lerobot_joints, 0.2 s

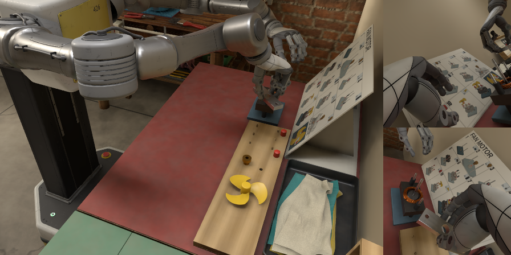R joints 96 44 -85 103 77 -49 41, 674 35 157, 0 0 -100, 68 73 0, 25, tips 15 30 134, 26 71 135, 7 71 135, -11 46 60. L joints 26 68 -18 102 124 -27 -43, 690 325 119, 45 -58 -69, -54 43 -72, 39, tips 14 -23 134, 25 -79 136, 7 -79 135, -11 -80 132. Torso joints 563. Base. Camera 785 -778 677, -30 72 -63, 92 39 1
{"right_j1.pos": 95.8, "right_j2.pos": 43.9, "right_j3.pos": -85.1, "right_j4.pos": 103.3, "right_j5.pos": 77.0, "right_j6.pos": -48.6, "right_j7.pos": 40.6, "right_grip.pos": 24, "right_thumb_x.pos": 15.3, "right_thumb_y.pos": 30.4, "right_thumb_z.pos": 133.8, "right_index_x.pos": 25.9, "right_index_y.pos": 71.4, "right_index_z.pos": 135.3, "right_middle_x.pos": 6.7, "right_middle_y.pos": 71.3, "right_middle_z.pos": 135.2, "right_ring_x.pos": -10.7, "right_ring_y.pos": 46.3, "right_ring_z.pos": 60.1, "left_j1.pos": 25.6, "left_j2.pos": 68.2, "left_j3.pos": -17.9, "left_j4.pos": 101.6, "left_j5.pos": 124.5, "left_j6.pos": -27.4, "left_j7.pos": -43.5, "left_grip.pos": 38, "left_thumb_x.pos": 14.1, "left_thumb_y.pos": -23.1, "left_thumb_z.pos": 134.2, "left_index_x.pos": 25.1, "left_index_y.pos": -78.9, "left_index_z.pos": 135.6, "left_middle_x.pos": 6.8, "left_middle_y.pos": -78.6, "left_middle_z.pos": 135.3, "left_ring_x.pos": -11.3, "left_ring_y.pos": -79.6, "left_ring_z.pos": 131.6, "t1.pos": 563.4, "forward.pos": 0.0, "left.pos": 0.0, "turn_left.pos": 0.0}

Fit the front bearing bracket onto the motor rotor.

{"right_j1.pos": 96.5, "right_j2.pos": 42.5, "right_j3.pos": -85.7, "right_j4.pos": 104.5, "right_j5.pos": 71.0, "right_j6.pos": -51.9, "right_j7.pos": 52.3, "right_grip.pos": 10, "right_thumb_x.pos": 17.1, "right_thumb_y.pos": 49.7, "right_thumb_z.pos": 128.1, "right_index_x.pos": 24.5, "right_index_y.pos": 60.9, "right_index_z.pos": 132.4, "right_middle_x.pos": 6.8, "right_middle_y.pos": 61.7, "right_middle_z.pos": 131.2, "right_ring_x.pos": -10.6, "right_ring_y.pos": 46.1, "right_ring_z.pos": 60.4, "left_j1.pos": 25.6, "left_j2.pos": 68.2, "left_j3.pos": -17.9, "left_j4.pos": 101.7, "left_j5.pos": 124.5, "left_j6.pos": -27.4, "left_j7.pos": -43.5, "left_grip.pos": 38, "left_thumb_x.pos": 14.4, "left_thumb_y.pos": -23.4, "left_thumb_z.pos": 134.2, "left_index_x.pos": 25.1, "left_index_y.pos": -78.9, "left_index_z.pos": 135.6, "left_middle_x.pos": 6.7, "left_middle_y.pos": -78.8, "left_middle_z.pos": 135.3, "left_ring_x.pos": -11.2, "left_ring_y.pos": -79.6, "left_ring_z.pos": 131.6, "t1.pos": 563.4, "forward.pos": 0.0, "left.pos": 0.1, "turn_left.pos": 0.0}
